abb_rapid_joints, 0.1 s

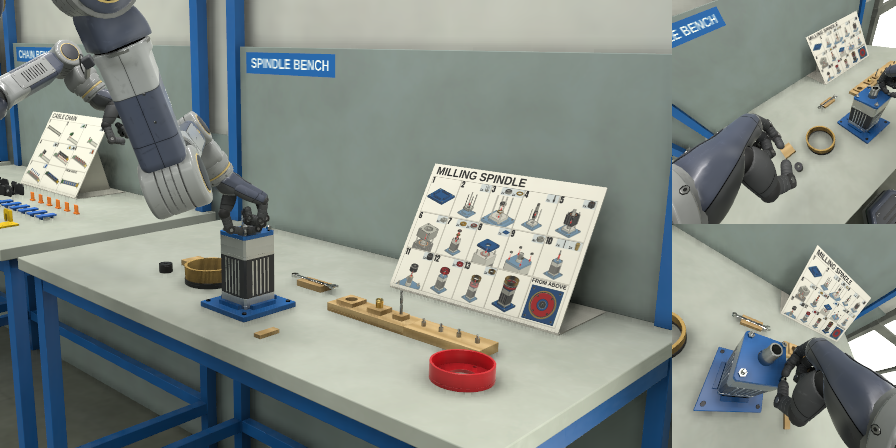R joints 10 22 -60 82 -16 -80 72, 480 -33 1010, 1 1 -100, 94 -33 0, 0, tips 17 35 106, 19 56 108, 7 44 69, -10 40 61, -21 39 56. L joints 76 38 -52 88 66 -86 -21, 462 352 1152, -8 -33 -94, -97 25 -1, 8, tips 18 -30 106, 18 -64 108, 6 -43 74, -10 -40 66, -21 -39 59. Torso joints 842. Base. Camera -478 -1222 1382, 70 68 -22, 70 -71 1
T_ROB_R: MoveAbsJ [9.5,21.8,-60.3,82.3,-16.2,-80.1,71.8], vmax, fine, tool0;
T_ROB_R: g_MoveTo 0.2;
T_ROB_R: Set_thumb [17.2,34.9,105.9];
T_ROB_R: Set_index [18.8,56.4,108.4];
T_ROB_R: Set_middle [6.7,43.8,68.6];
T_ROB_R: Set_ring [-9.9,40.2,61.4];
T_ROB_R: Set_little [-21.4,39.2,55.7];
T_ROB_L: MoveAbsJ [76.2,38.2,-52.3,88.4,65.5,-85.8,-21.3], vmax, fine, tool0;
T_ROB_L: g_MoveTo 8.5;
T_ROB_L: Set_thumb [17.6,-30.3,106.4];
T_ROB_L: Set_index [17.8,-64.1,108.2];
T_ROB_L: Set_middle [6.0,-43.5,74.0];
T_ROB_L: Set_ring [-9.9,-39.9,66.0];
T_ROB_L: Set_little [-21.1,-39.1,59.3];
Set_torso [842.4];
Set_base [0.0,0.0,0.0];

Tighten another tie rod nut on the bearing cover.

T_ROB_R: MoveAbsJ [-3.8,27.6,-53.1,73.4,-15.2,-93.2,93.0], vmax, fine, tool0;
T_ROB_R: g_MoveTo 0.0;
T_ROB_R: Set_thumb [18.2,41.9,102.9];
T_ROB_R: Set_index [19.8,48.4,103.4];
T_ROB_R: Set_middle [6.7,43.8,66.5];
T_ROB_R: Set_ring [-9.9,41.0,59.8];
T_ROB_R: Set_little [-21.4,40.2,54.0];
T_ROB_L: MoveAbsJ [76.1,38.3,-52.2,88.3,65.6,-85.8,-21.3], vmax, fine, tool0;
T_ROB_L: g_MoveTo 8.6;
T_ROB_L: Set_thumb [17.7,-30.6,106.8];
T_ROB_L: Set_index [17.3,-64.2,108.1];
T_ROB_L: Set_middle [5.8,-43.9,74.0];
T_ROB_L: Set_ring [-10.2,-40.3,65.4];
T_ROB_L: Set_little [-21.2,-38.8,59.4];
